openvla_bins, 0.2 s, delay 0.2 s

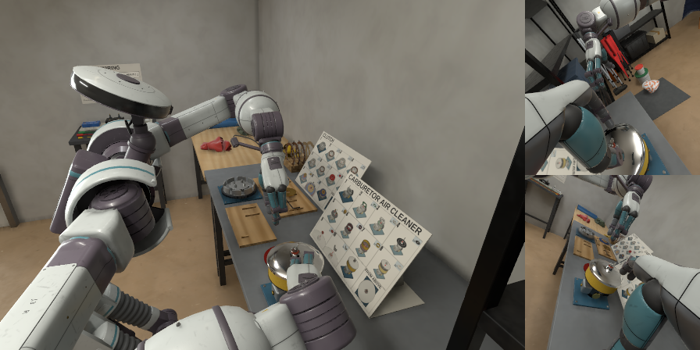R 76 284 666, 4 77 64, 13 -64 76, 119, tips 21 -39 134, 30 155 135, 6 155 137. L 29 108 900, 3 92 38, -26 -36 90, 23, tips 21 -28 153, 22 -88 155, 8 -54 93. Base. Camera 774, -1 -90 -43

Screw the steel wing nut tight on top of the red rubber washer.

128 128 128 128 128 128 255 128 128 128 128 128 128 128 128 128 116 115 128 128 107 118 65 128 132 128 127 125 128 128 128 128 128 128 128
